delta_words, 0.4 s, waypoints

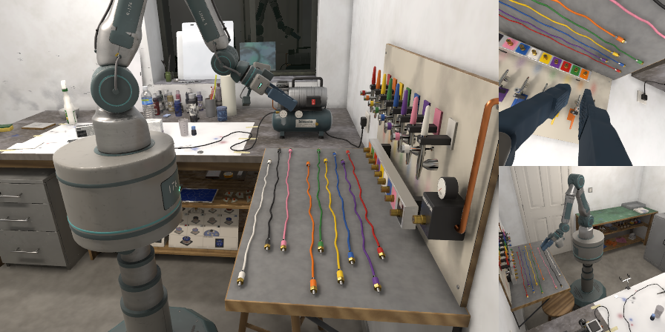R 124 267 1142, 82 58 0, -2 3 100, 20. Base. Camera 1363, -2 38 92, 100 4 0

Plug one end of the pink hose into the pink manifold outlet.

R right 38 down 59 away 81 tipaway 4 ccw 26 tipleft 2 B500500500
